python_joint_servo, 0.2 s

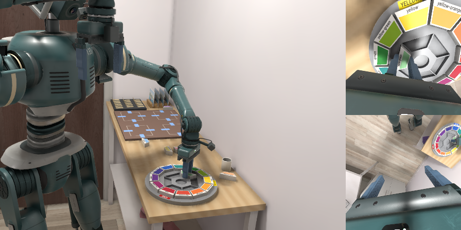R joints 137 33 -97 106 -47 98 -107, 336 -105 503, 0 0 -100, 0 100 0, 110. L joints 34 70 -66 106 -116 67 42, 352 363 31, 0 -1 -100, 9 -100 1, 26. Torso joints 487. Base. Camera 940 -722 683, -50 81 -32, 83 55 7
right.servo_j([2.394, 0.583, -1.701, 1.850, -0.822, 1.703, -1.870])
right.gripper.move(0.110)
left.servo_j([0.594, 1.228, -1.160, 1.850, -2.018, 1.161, 0.740])
left.gripper.move(0.026)
torso.move(0.487)
base.move(0.000, 0.000, 0.000)

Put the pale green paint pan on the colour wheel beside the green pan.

left.servo_j([0.594, 1.228, -1.160, 1.849, -2.017, 1.162, 0.739])
left.gripper.move(0.021)
